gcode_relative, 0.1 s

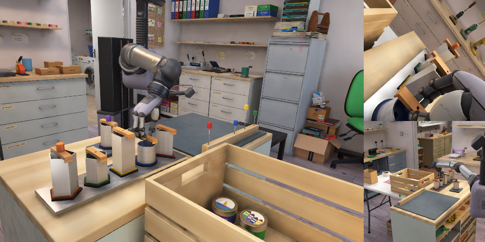R 404 -684 96, 0 0 -100, -40 -91 0, 11, tips 12 27 104, 19 50 105, 5 50 106, -9 36 47. Base. Camera 691 -1290 340, -28 92 -28, 95 31 5

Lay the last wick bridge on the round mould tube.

G91 G1 X0.0 Y0.0 Z0.0 A0.0 B0.0 C0.0 S0.0
